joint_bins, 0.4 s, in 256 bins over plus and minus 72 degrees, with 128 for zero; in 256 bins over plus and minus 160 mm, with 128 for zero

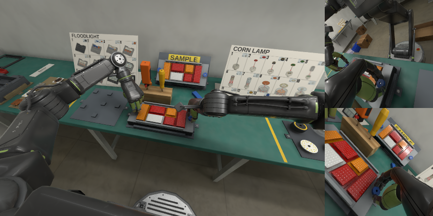R joints 95 31 -105 115 50 -67 82, 470 -42 57, 0 0 -100, 97 25 0, 16, tips 15 30 124, 23 62 125, 6 60 124, -10 43 56, -22 42 51. L joints 71 43 -67 73 111 -103 -98, 467 238 57, -1 0 -100, 65 76 -1, 17, tips 15 -30 124, 24 -61 125, 6 -62 125, -10 -43 56, -22 -41 51. Torso joints 349. Base. Head 12 48. Camera 100 17 512, 65 14 -75, 21 -98 0

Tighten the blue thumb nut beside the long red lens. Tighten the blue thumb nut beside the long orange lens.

127 108 131 117 138 87 182 4 128 128 128 128 128 128 128 128 128 128 128 128 128 128 128 129 128 126 128 129 128 127 5 128 128 128 128 128 128 128 128 128 128 128 128 128 128 128 126 128 128 128 128 128
